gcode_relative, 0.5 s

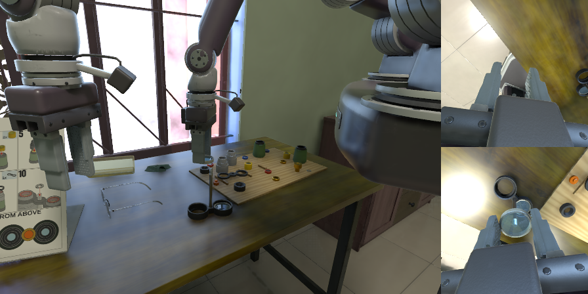R 442 -13 160, -1 -1 -100, 26 -97 0, 44. L 466 293 226, 0 0 -100, 25 -97 0, 36. Base. Camera 133 481 382, 44 -84 -33, -88 -47 3

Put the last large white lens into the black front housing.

T1 G91 G1 X5.4 Y19.1 Z-75.0 A0.0 B0.0 C2.7 S34.2
T2 G91 G1 X0.0 Y0.4 Z-0.1
